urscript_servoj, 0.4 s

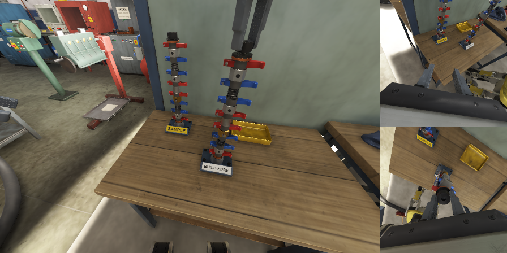R joints 150 18 -124 77 -35 97 17, 411 -105 406, 0 0 -100, 48 -88 0, 30. L joints 90 107 -66 111 136 -77 134, 337 372 304, 44 -63 -65, -82 -57 0, 46. Torso joints 305. Base. Head 0 42. Camera 124 0 445, 75 0 -66, 0 -100 0
servoj([2.6174, 0.3125, -2.1602, 1.3513, -0.6058, 1.6979, 0.2946]) # right
rq_move(186) # right
servoj([1.5652, 1.8684, -1.1476, 1.9445, 2.3657, -1.3482, 2.3424]) # left
rq_move(148) # left
set_torso([0.305])
set_base([0.000, 0.000, 0.0000])
set_head([0.0000, 0.7269])

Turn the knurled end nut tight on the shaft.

servoj([2.6213, 0.3144, -2.1601, 1.3565, -0.6101, 1.6916, 1.1599]) # right
rq_move(255) # right
servoj([1.5656, 1.8674, -1.1463, 1.9439, 2.3655, -1.3491, 2.3436]) # left
set_base([0.000, 0.000, 0.0002])
set_head([0.0000, 0.7248])
